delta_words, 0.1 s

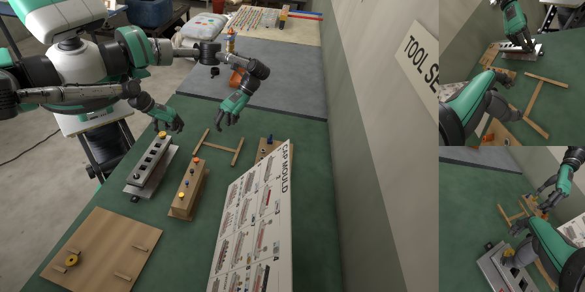R -169 605 703, 1 100 0, 98 -1 22, 55, tips 15 7 125, 23 77 126, 6 78 125, -10 41 66, -22 39 60. L 54 566 707, 0 100 1, 80 -1 60, 63, tips 15 -8 125, 23 -85 126, 6 -86 126, -10 -40 66, -21 -39 59. Base. Camera 702, 3 70 72, 100 -4 0

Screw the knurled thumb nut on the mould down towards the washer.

R right 14 up 1 away 2 tipaway 0 close 14t500514499i500501500m500500500l500500500 L right 1 down 1 tipaway 0 close 1t500500500i501499500m500500500r500500499l500500500 B500500500
